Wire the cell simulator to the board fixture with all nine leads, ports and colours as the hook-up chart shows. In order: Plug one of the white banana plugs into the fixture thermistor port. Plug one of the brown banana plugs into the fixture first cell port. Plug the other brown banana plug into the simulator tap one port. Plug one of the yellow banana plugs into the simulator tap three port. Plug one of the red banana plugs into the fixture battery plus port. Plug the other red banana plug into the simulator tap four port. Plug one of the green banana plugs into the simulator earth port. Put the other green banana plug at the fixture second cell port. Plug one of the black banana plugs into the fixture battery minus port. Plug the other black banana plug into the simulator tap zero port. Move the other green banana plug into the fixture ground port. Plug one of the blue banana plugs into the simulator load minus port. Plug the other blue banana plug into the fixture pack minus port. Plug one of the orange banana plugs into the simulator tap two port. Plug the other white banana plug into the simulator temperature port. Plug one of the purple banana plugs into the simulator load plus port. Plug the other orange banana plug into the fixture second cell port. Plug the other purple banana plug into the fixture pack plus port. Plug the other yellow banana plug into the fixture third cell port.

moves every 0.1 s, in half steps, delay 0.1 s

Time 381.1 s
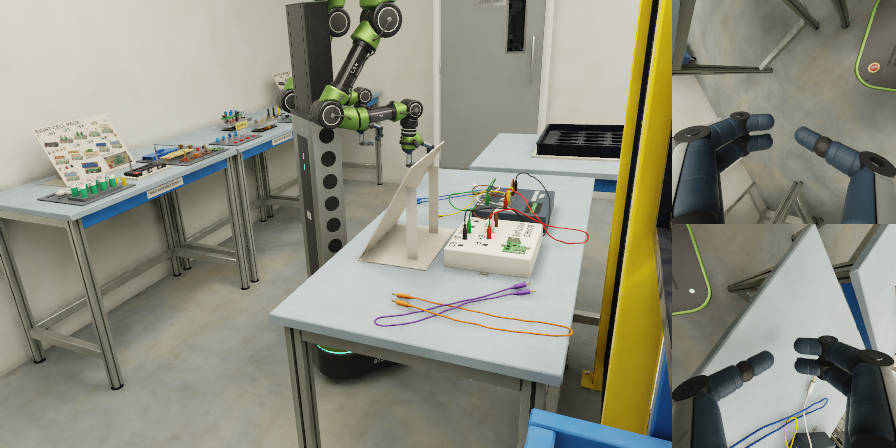C521 R579642768550584521577445533019t500482629i512518631m488517631e485579729 L535640870550584521422554467020t500519630i512482631m488482631e442579831

R500462500e500460500 L502462501e500460500
R500474500e500472500 L500474500e500472500
hold
hold
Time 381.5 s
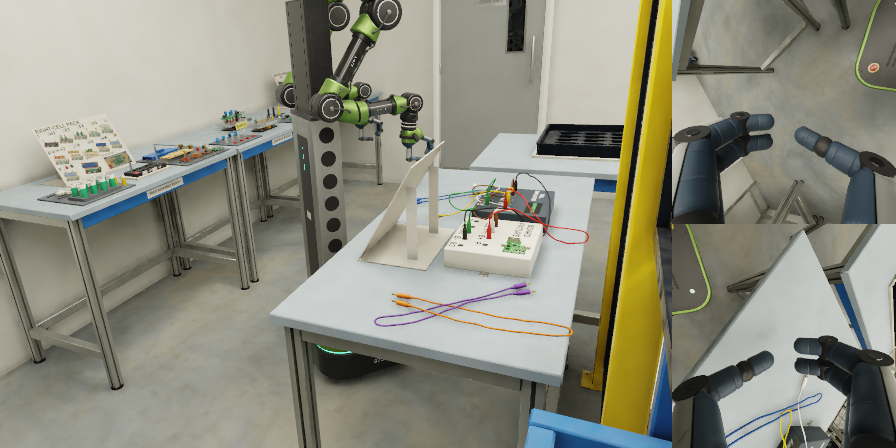C521 R579636768550584521577445533019t500482629i512518631m488517631e485573729 L535634870550584521422554467020t500519630i512482631m488482631e442573831

hold
B500499498
B497496489
B493491474
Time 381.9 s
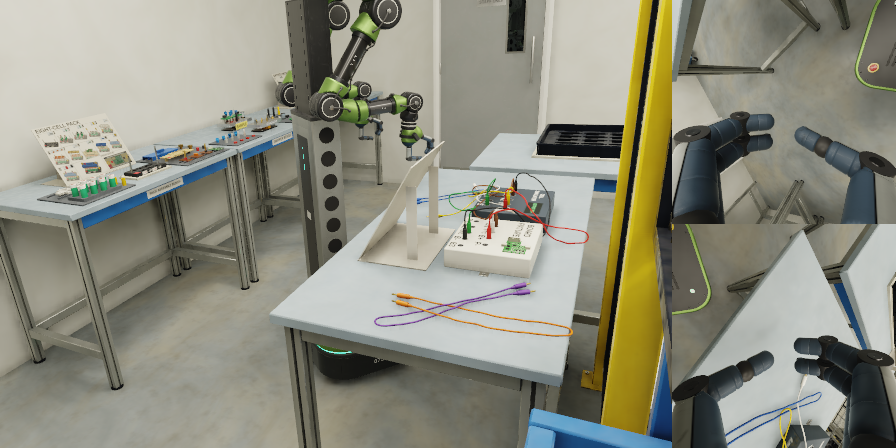C521 R579635768550584521577445533019t500482629i512518631m488517631e485572729 L536634869550584521422554467020t500519630i512482631m488482631e442573831

B488485458
B485479445
B481476435
B480474429
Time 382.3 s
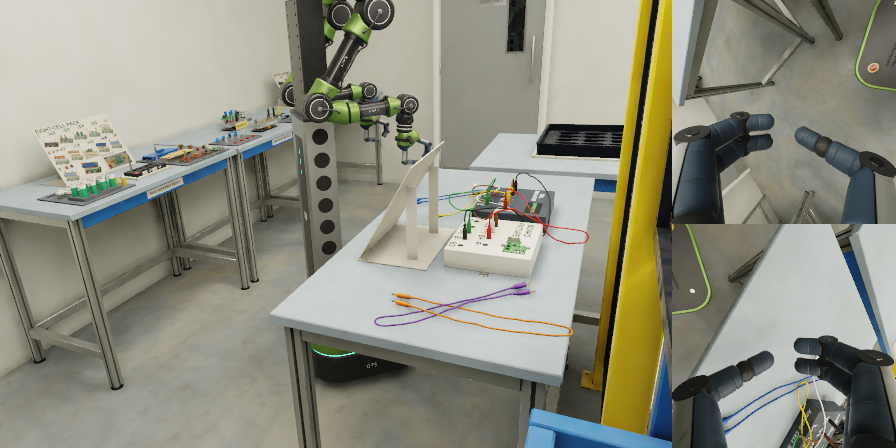C521 R573635749553584514581445522019t500482629i512518631m488517631e476572724 L543634856552584514419554478020t500519630i512482631m488482631e445573830

B479474428
L499500502 B480475431
B482478437
B486482448
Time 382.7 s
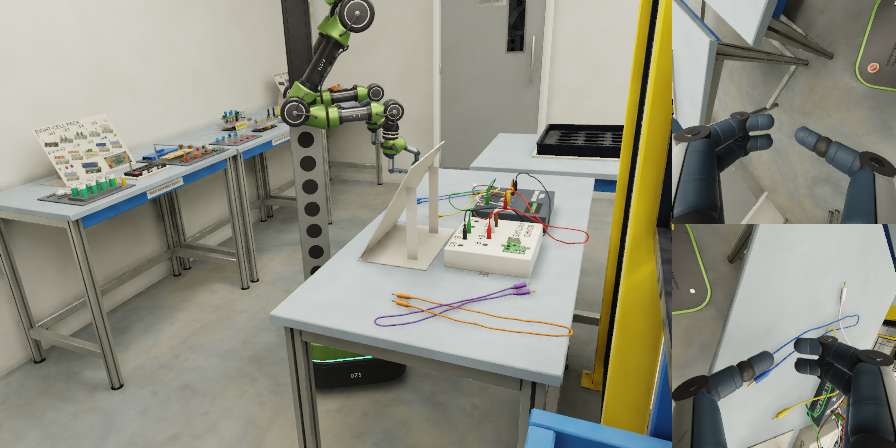C521 R557636721555584503584445505019t500482629i512518631m488517631e458572717 L550634831554584503416554495020t500519630i512482631m488482631e449573827

B490486462
B494492478
B497496489
B498494486
